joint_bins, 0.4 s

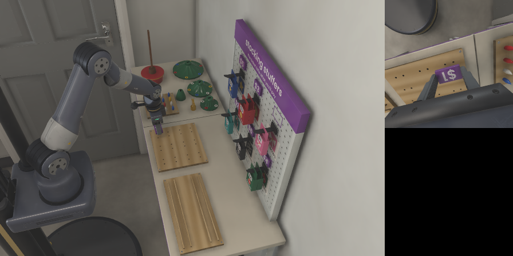R joints -32 48 86 -1 43 33, 473 256 61, 6 2 -100, 0 100 2, 55. Torso joints 527. Base. Camera 336 -869 1177, 18 68 -71, 97 -26 0

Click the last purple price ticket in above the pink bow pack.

143 86 158 106 91 131 104 128 128 128 128
